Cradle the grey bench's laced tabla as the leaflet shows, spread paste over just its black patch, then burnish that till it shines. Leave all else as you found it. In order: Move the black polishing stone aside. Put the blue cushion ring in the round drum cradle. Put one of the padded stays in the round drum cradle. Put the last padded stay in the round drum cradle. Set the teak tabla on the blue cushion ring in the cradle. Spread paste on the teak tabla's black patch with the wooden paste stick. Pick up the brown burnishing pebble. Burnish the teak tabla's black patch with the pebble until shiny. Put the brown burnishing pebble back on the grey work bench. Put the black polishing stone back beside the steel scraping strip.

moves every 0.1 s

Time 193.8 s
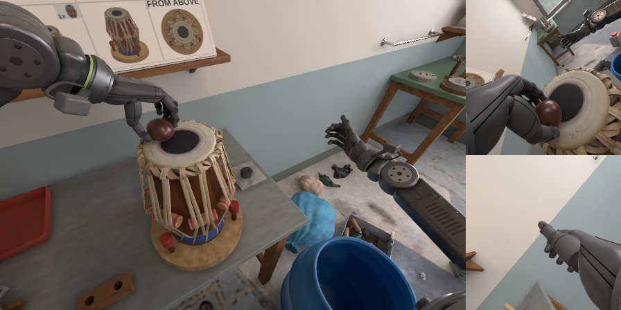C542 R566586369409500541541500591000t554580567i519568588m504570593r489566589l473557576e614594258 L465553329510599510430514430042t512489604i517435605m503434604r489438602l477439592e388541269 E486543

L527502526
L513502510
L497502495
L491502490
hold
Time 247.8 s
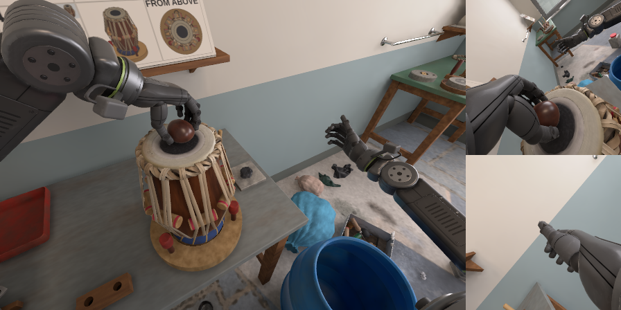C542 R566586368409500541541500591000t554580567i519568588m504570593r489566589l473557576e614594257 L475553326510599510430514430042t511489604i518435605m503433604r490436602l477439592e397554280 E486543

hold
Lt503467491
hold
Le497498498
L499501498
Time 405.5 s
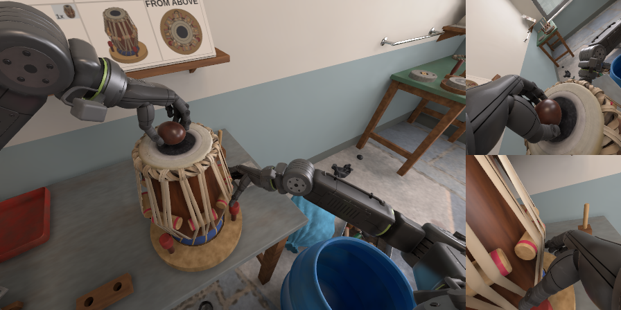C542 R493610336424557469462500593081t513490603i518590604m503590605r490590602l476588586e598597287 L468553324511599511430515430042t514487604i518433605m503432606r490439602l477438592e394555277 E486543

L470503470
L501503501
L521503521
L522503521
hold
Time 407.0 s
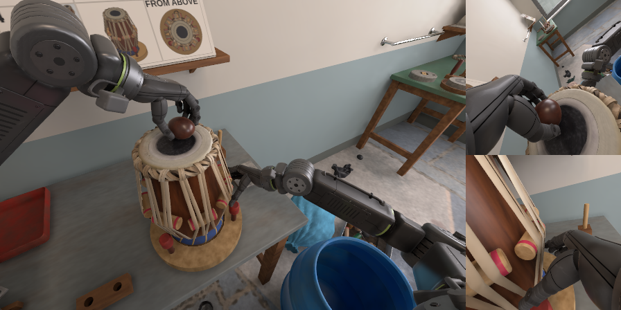C542 R493610336424557469462500593081t513490603i518590604m503590605r490590602l476588586e598597287 L474553330510599510430514430042t514487605i518433605m503432606r490439602l477438592e398555281 E486543

L453503454t500468490m501513497
L469503470
L500502501
L530502529
L546503545
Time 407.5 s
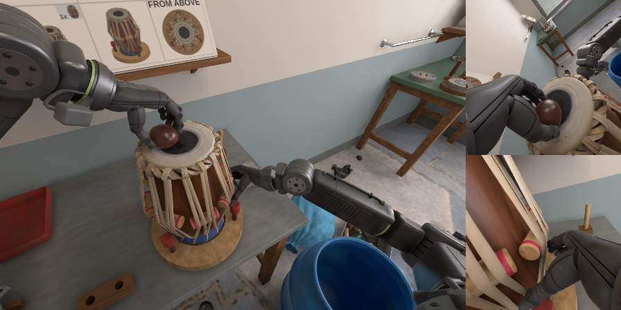C542 R494610336424557469462500593081t513490603i518590604m503590605r490590602l476588586e599598288 L470554326510599510430514430042t512488604i518434605m503433606r490439602l477438592e392556276 E486543

L542503539
L523503521
L498503496t502466490i498518496m501511498
L474503474
L460503461
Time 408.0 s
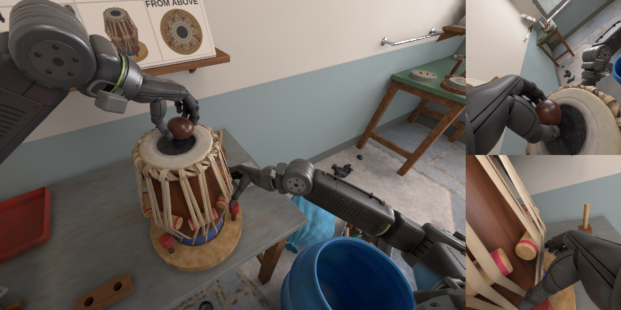C542 R493610336424557469462500593081t513490603i518590604m503590605r490590602l476588586e598597287 L472553328510599510430514430042t512488604i517434605m503433606r490438602l477438592e397555280 E486543

L454503455
L471503472
L502503502
L530503530
L547503545
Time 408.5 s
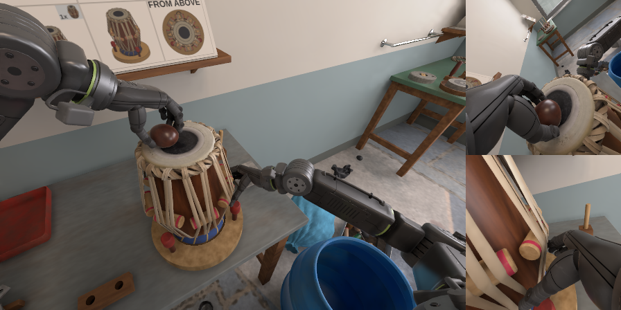C542 R494610336424557469462500593081t513490603i518590604m503590605r490590602l476588586e599598288 L470554326510599510430514430042t512488604i517434605m503433606r490439602l477438592e392556276 E486543

L541503539
L522503519
L495503494
L472503472
L460503460
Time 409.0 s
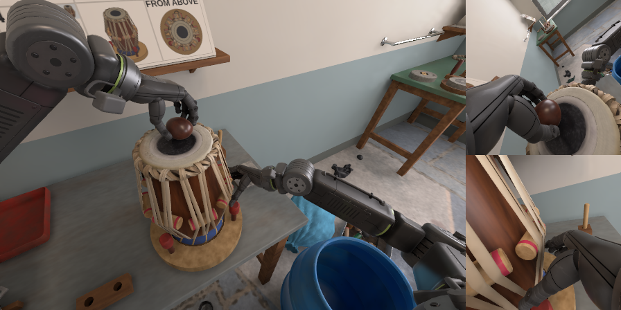C542 R493610336424557469462500593081t513490603i518590604m503590605r490590602l476588586e598597287 L472554328510599510430514430042t512488604i517434605m503433606r490438602l477438592e397555280 E486543

L457503457
L474503475
L504502505
L531503531
L546503545
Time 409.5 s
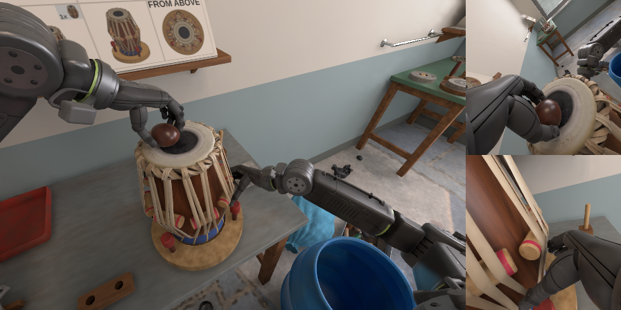C542 R494610336424557469462500593081t513490603i518590604m503590605r490590602l476588586e599598288 L470554327510599510430514430042t512488604i517434605m503433606r490439602l477438592e393556276 E486543

L540503537
L519503517
L493503491
L470503471
L459503460
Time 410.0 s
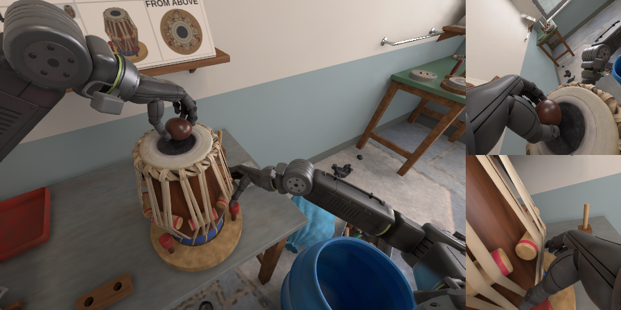C542 R493610336424557469462500593081t513490603i518590604m503590605r490590602l476588586e598597287 L471554328510599510430514430042t512488604i517434605m503432606r490438602l477438592e397555280 E486543

L459503460
L477503478
L507503506
L532503531
L547503546
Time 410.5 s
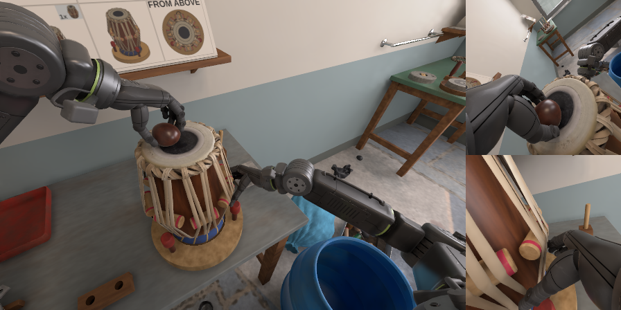C542 R494610336424557469462500593081t513490603i518590604m503590605r490590602l476588586e599598288 L470554327510599510430514430042t512488604i517434605m503433606r490439602l477438592e393556277 E486543

L539503537
R501500500 L517503514
L489503488
L467503468
L459503460
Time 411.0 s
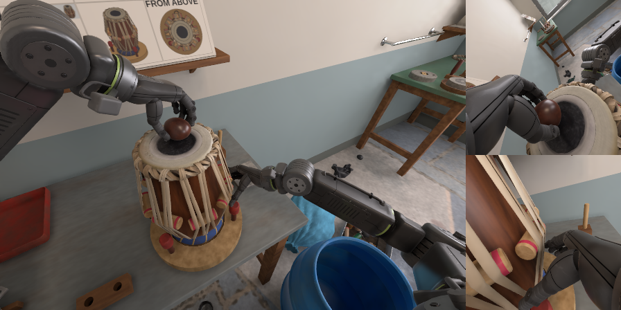C542 R493610336424557469462500593081t513490603i518590604m503590605r490590602l476588586e598597287 L471554328510599511430514430042t512488604i517433605m503432606r490438602l477438592e396555280 E486543

L461503462
L481503481
L509502509
L533503533
L547503546
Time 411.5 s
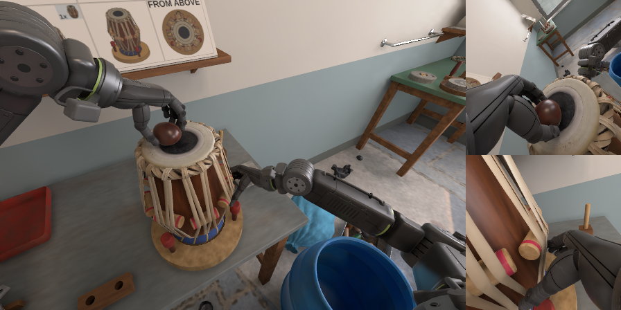C542 R494610336424557469462500593081t513490603i518590604m503590605r490590602l476588586e599598288 L469554326510599510430514430042t512488604i517434605m503433606r490439602l477438592e394556277 E486543

L538503536
L514503511
L485503484
L464502464t503467491i500519496m501512497r500504499
L458503459
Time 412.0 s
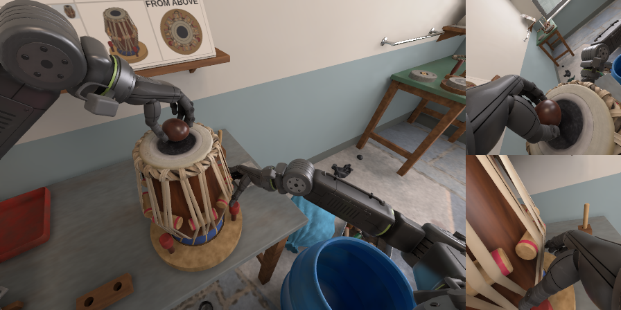C542 R493610336424557469462500593081t513490603i518590604m503590605r490590602l476588586e598598287 L470554327510599510430514430042t513488604i517434605m503433606r490439602l477438592e396555279 E486543

L465502466
L487503487
L515503514
L536503535
L548503546
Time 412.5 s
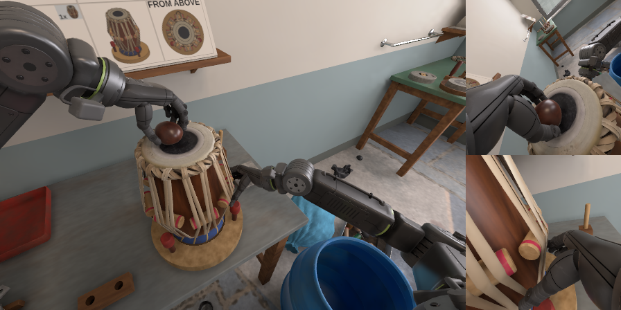C542 R494610336424557469462500593081t513490603i518590604m503590605r490590602l476588586e598598288 L471554329510599510430514430042t513489605i518434605m503433605r489439602l477438592e394556278 E486543

L536503534
L509503507
L480503479
L460503461
L458503459
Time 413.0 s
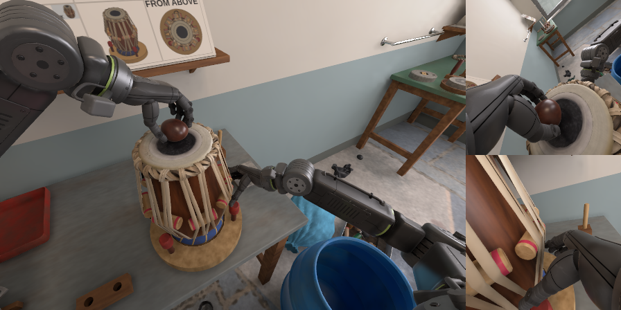C542 R493610336424557469462500593081t513490603i518590604m503590605r490590602l476588586e598597287 L469554326510599511430515430042t513487605i518433605m503432606r489439602l477438592e395555279 E486543

L468503469
L491503491
L517503517
L537503536
L548503547
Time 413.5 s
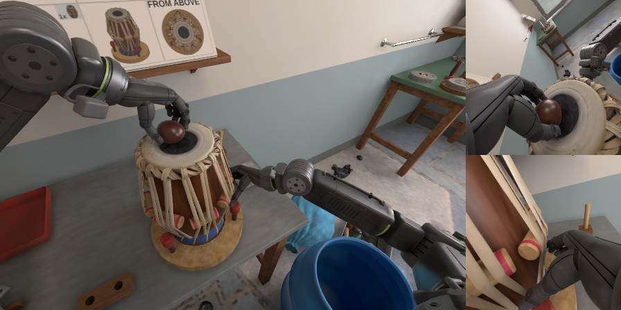C542 R494610336424557469462500593081t513490603i518590604m503590605r490590602l476588586e598598288 L470554328510599510430514430042t514488605i518434605m503433605r489439602l477438592e395556278 E486543

L535503532t501467490
L504503501
L474503473
L455503456
L457503459
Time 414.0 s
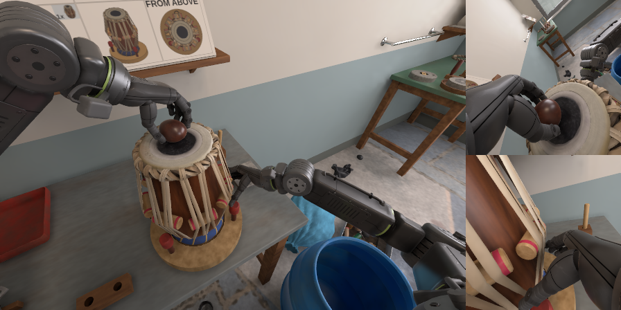C542 R493610336424557469462500593081t513490603i518590604m503590605r490590602l476588586e598598287 L469554326510599511430515430042t513487605i518433605m503432606r489439602l477438592e395556278 E486543

L472503473
L496503496
L519503519
L527503526
L522503520
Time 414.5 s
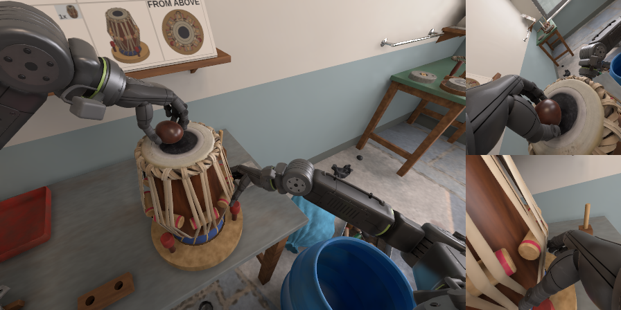C542 R494610336424557469462500593081t513490603i518590604m503590605r490590602l476588586e598598288 L470554328510599510430514430042t513488605i518434605m503433605r489439602l477438592e394556278 E486543

L511503509t500467490r501504499
hold
hold
hold
L492503491
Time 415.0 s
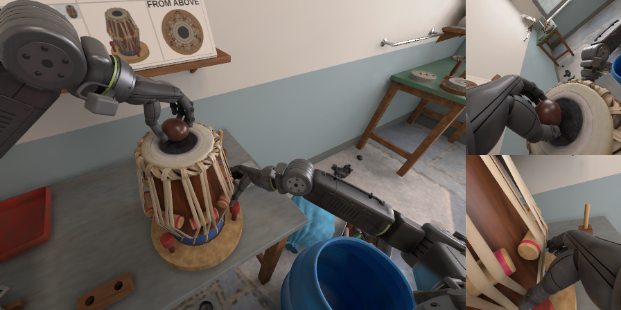C542 R494610336424557469462500593081t513490603i518590604m503590605r490590602l476588586e598598288 L472554329510599510430514430042t513488604i518434605m503433605r490439602l477438592e396555280 E486543

L475503475
L471503471
L482503482
L505502505499500500500
L528502527
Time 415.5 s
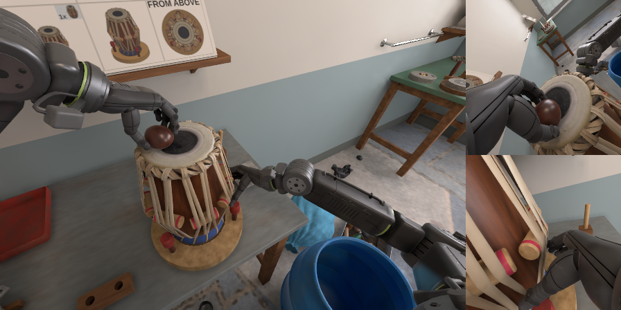C542 R494610336424557469462500593081t513490603i518590604m503590605r490590602l476588586e599598288 L467554324510599510430515430042t512488604i518434605m504433605r490439602l477438592e391556274 E486543

L539503538
L541503539
L522503520
L493503491
L467502467
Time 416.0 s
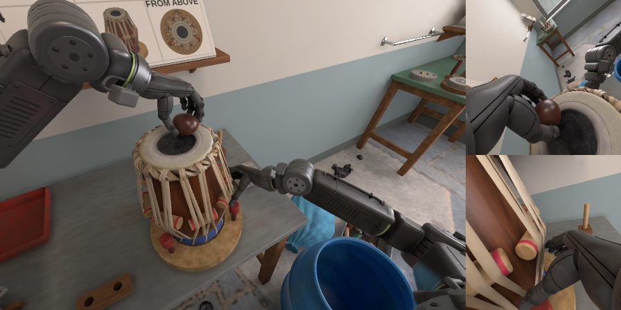C542 R493610336424557469462500593081t513490603i518590604m503590605r490590602l476588586e598598287 L475554332510599510430514430042t512488604i518434605m504432605r490438602l477438592e400554282 E486543

L452503453
L461502462
L486503486
L514503513
L534503534t503467490r501504500
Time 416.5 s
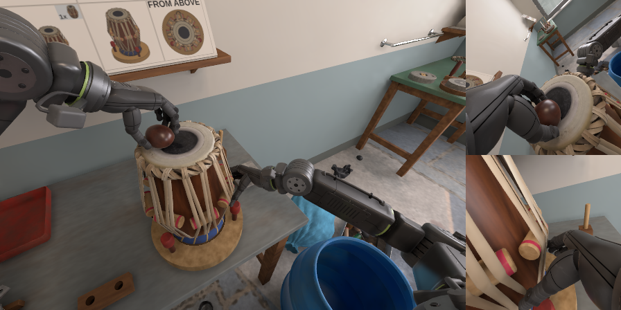C542 R494610336424557469462500593081t513490603i518590604m503590605r490590602l476588586e598598288 L467554325510599510430514430042t512488604i518434605m504433605r490438602l477438592e391556274 E486543

L540503539
L535503532
L514503511
L486502485
L463502464
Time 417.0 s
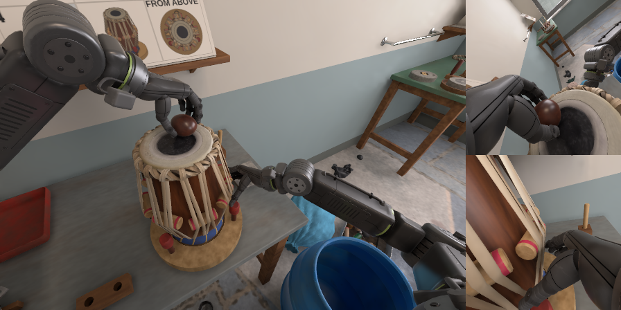C542 R493610336424557469462500593081t513490603i518590604m503590605r490590602l476588586e598598287 L475554333510599510430514430042t512488604i518434605m504432605r490438602l477438592e399555282 E486543

L451503453
L463503464
L492503492
L521503520
L540503539
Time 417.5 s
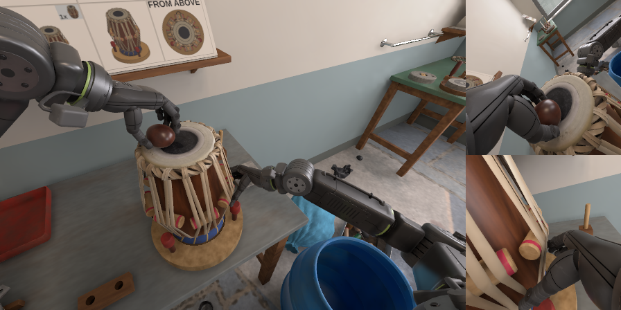C542 R494610336424557469462500593081t513490603i518590604m503590605r490590602l476588586e599598288 L468554326510599510430515430042t513488604i518434605m504433605r490439602l477438592e392556275 E486543

L541503539
L530503527
L506503504
L480503480
L461502462
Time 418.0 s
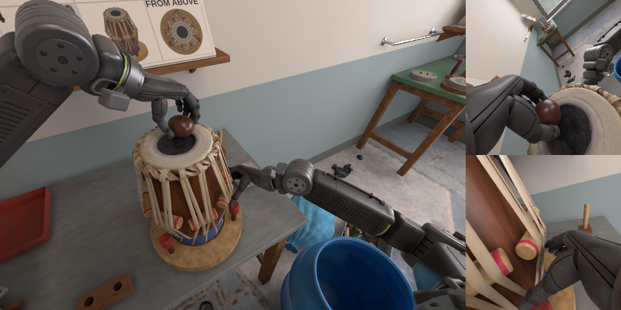C542 R493610336424557469462500593081t513490603i518590604m503590605r490590602l476588586e598598287 L472554330510599510430514430042t513488604i518434605m504432605r490438602l477438592e398555281 E486543

L451502453
L467502468
L500502499
L530503529
L547503545
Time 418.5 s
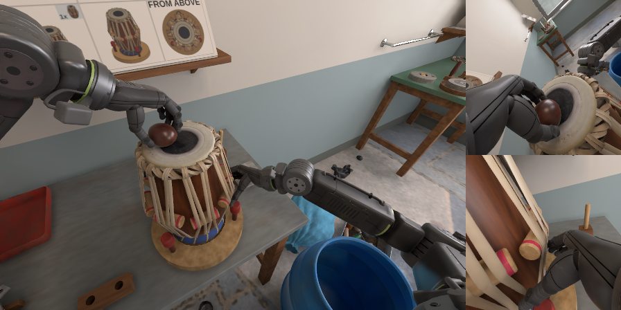C542 R494610336424557469462500593081t513490603i518590604m503590605r490590602l476588586e599598288 L469554327510599510430514430042t513488604i518434605m504433605r490438602l477438592e392556275 E486543

L541503539
L522503519
L496502494
L473502473
L461502462t503467491r501505498
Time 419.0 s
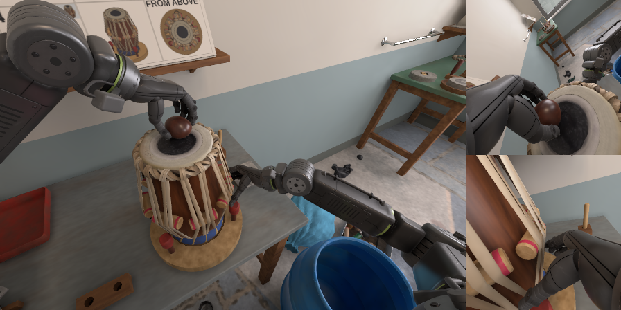C542 R493610336424557469462500593081t513490603i518590604m503590605r490590602l476588586e598598287 L473554331510599510430514430042t513488604i518434605m504433605r490438602l477438592e397555280 E486543

L459502460
L477502478
L507502507
L532503532
L547503545t501466490r500503500
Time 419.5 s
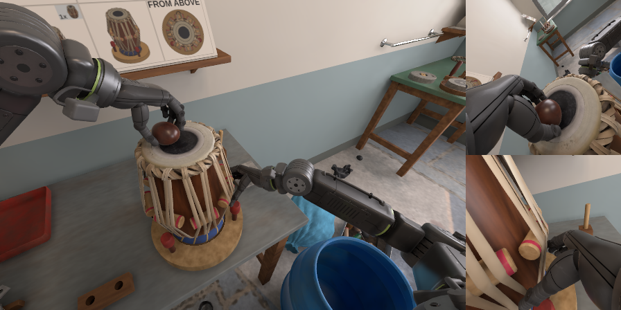C542 R494610336424557469462500593081t513490603i518590604m503590605r490590602l476588586e598598288 L470554328510599510430514430042t514489605i518434605m504433605r490439601l477438592e393556277 E486543

L538503536
L514503512
L486503485
L465502465
L459502460
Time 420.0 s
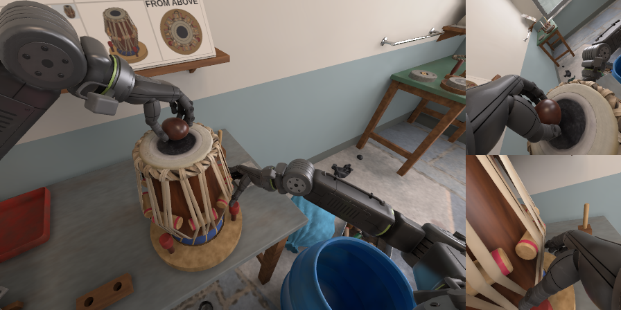C542 R493610336424557469462500593081t513490603i518590604m503590605r490590602l476588586e598597287 L470554328510599510430515430042t514488605i518434605m504433605r490439602l477438592e396556279 E486543

L466502467
L488503488
L515503515
L537503535t500467490m500512497r501504499
L548503547
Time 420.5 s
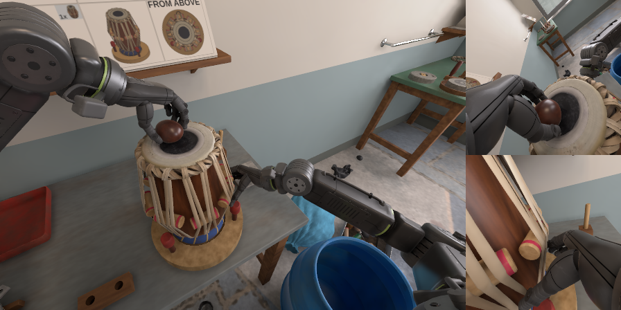C542 R494610336424557469462500593081t513490603i518590604m503590605r490590602l476588586e598598288 L471554330510599510430514430042t514488605i518434605m503433605r490439602l477438592e395556278 E486543

L535503533
L505503503
L475502473
L456502456
L458503459
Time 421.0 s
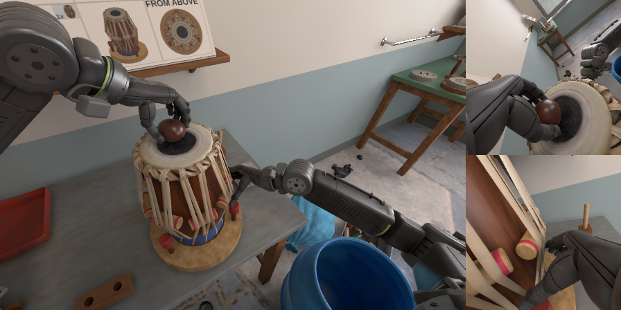C542 R493610336424557469462500593081t513490603i518590604m503590605r490590602l476588586e598598287 L470554328510599510430514430042t513488604i518434605m503433605r490439602l477438592e395556278 E486543

L475502476
L501502501
L525502524
L538503537
L542503540
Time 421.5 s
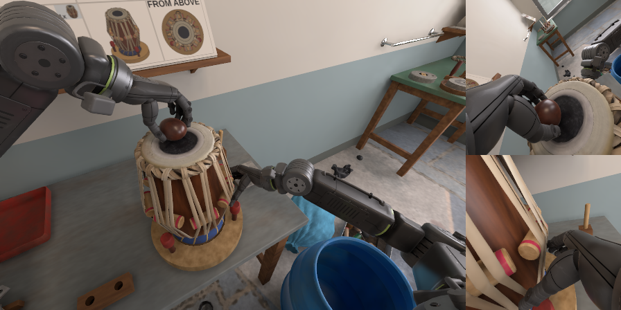C542 R494610336424557469462500593081t513490603i518590604m503590605r490590602l476588586e598598288 L472554331510599509430514430042t513488605i518434605m503433605r490439602l477438592e396556279 E486543

L524503522t499467490
L495503493
L468502468
L452502453
L461503462
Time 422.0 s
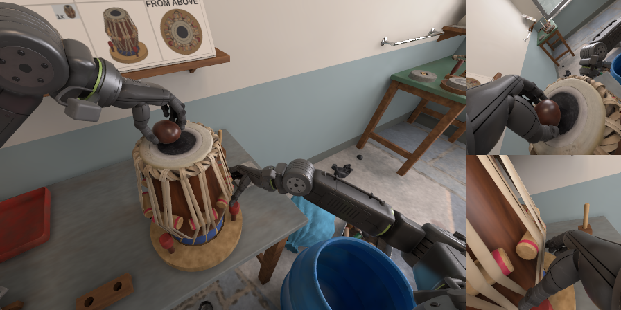C542 R493610336424557469462500593081t513490603i518590604m503590605r490590602l476588586e598598287 L466554325510599511430515430042t512488604i518434605m503432605r490438602l477438592e393556276 E486543

L486503486
L514502513
L534503533
L539503538t503466490
L532503530
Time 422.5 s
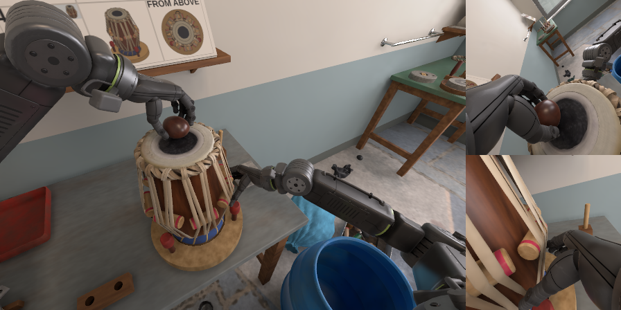C542 R493610336424557469462500593081t513490603i518590604m503590605r490590602l476588586e598598288 L473554332510599509430514430042t511488604i518435605m503433605r490438602l477438592e397555280 E486543

L511503509
L485503484
L473503473
L476503477
hold
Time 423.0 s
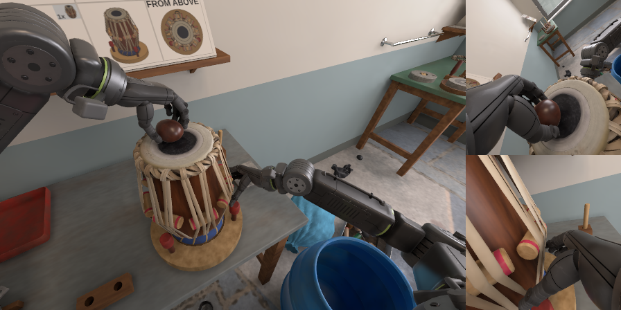C542 R494610336424557469462500593081t513490603i518590604m503590605r490590602l476588586e598598288 L469554328510599511430515430042t512488604i518434605m503433605r490438602l477438592e395556278 E486543

hold
hold
hold
L508502507
L525502523499500501500
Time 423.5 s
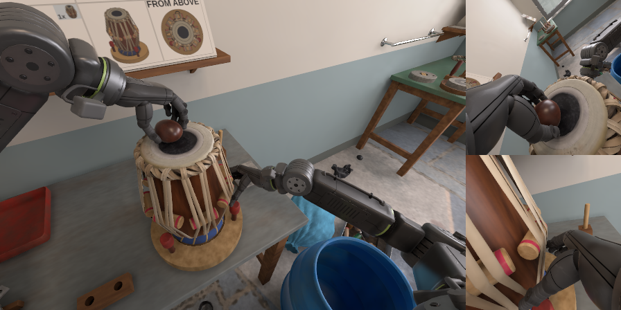C542 R494610336424557469462500593081t513490603i518590604m503590605r490590602l476588586e598598288 L470554329510599510430514430042t512488604i518434605m503433605r490438602l477438592e395556278 E486543

L528503526
L515503513499500501500
L491503490
L469503469
L460502461
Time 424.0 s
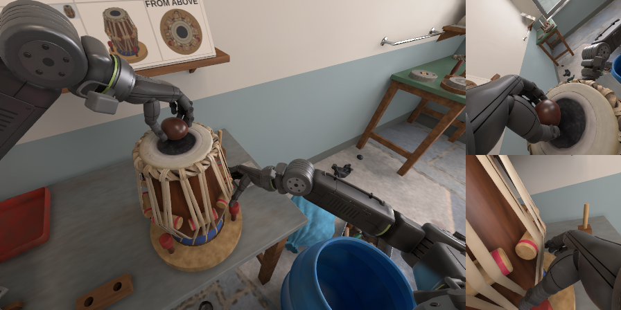C542 R493610336424557469462500593081t513490603i518590604m503590605r490590602l476588586e598597287 L471554330509599509430513430042t512488604i518434605m503433605r490438602l477438592e396555279 E486543

L464502465
L486502486
L514502513
L536502535
L548503546
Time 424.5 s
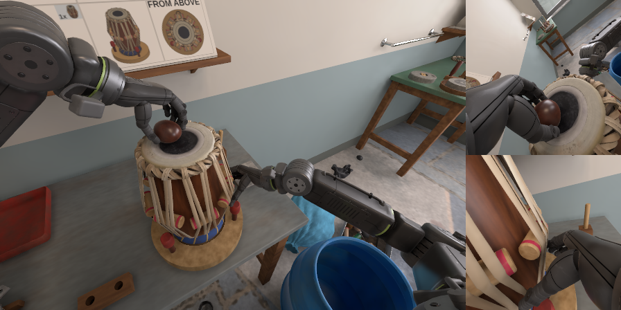C542 R494610336424557469462500593081t513490603i518590604m503590605r490590602l476588586e598598288 L471554330510599509430513430042t512488604i518434605m503433605r490438602l477438592e394555277 E486543

hold
L505502503
L475502474t503466490m501511498
L456502458
L459502460
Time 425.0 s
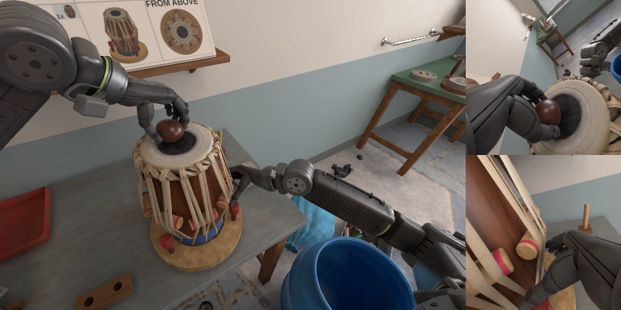C542 R493610336424557469462500593081t513490603i518590604m503590605r490590602l476588586e598598287 L469554328509599510430513430042t513488604i518434605m503433605r490438602l477438592e394555277 E486543

L476502477
L503502502
L526502525
L538503537
L539503537
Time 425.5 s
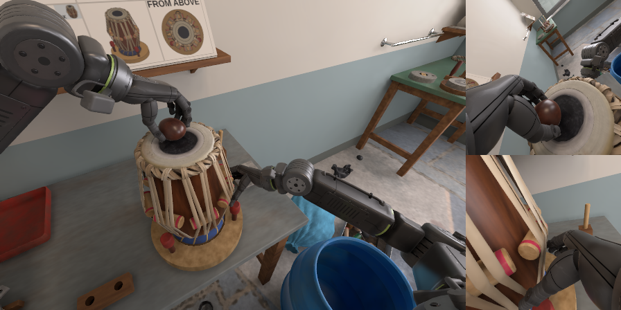C542 R494610336424557469462500593081t513490603i518590604m503590605r490590602l476588586e598598288 L472554331509599509430513430042t514488604i518434605m503433605r490439602l477438592e396555279 E486543

L521503519
L492502490
L467502467
L452502453
L463502464
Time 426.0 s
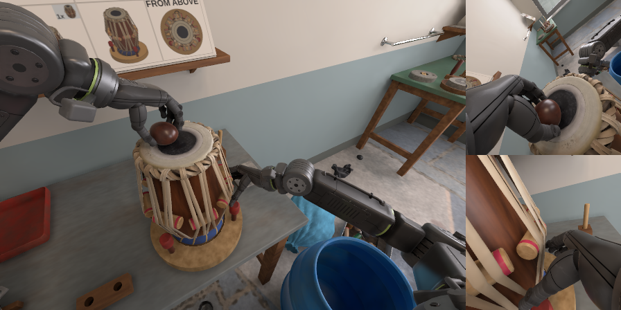C542 R494610336424557469462500593081t513490603i518590604m503590605r490590602l476588586e598598287 L465554324510599510430514430042t514488604i518434605m503433605r490439602l477438592e392556276 E486543

L490502490
L520502519
L539502538
L539503538
L526503524
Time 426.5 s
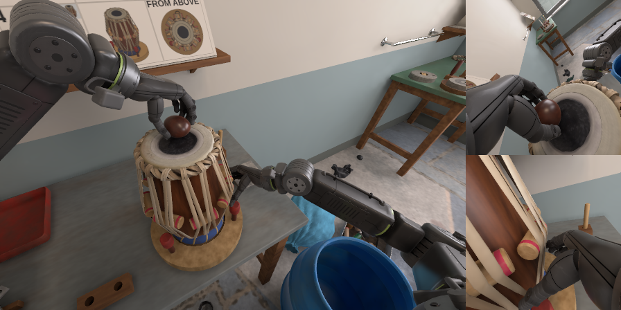C542 R493610336424557469462500593081t513490603i518590604m503590605r490590602l476588586e598598287 L473554333509599509430513430042t514488604i518434605m503433605r490439602l477438592e397554280 E486543

L503502501
L478502477
L463502463
L457502458t500467490
L475502475
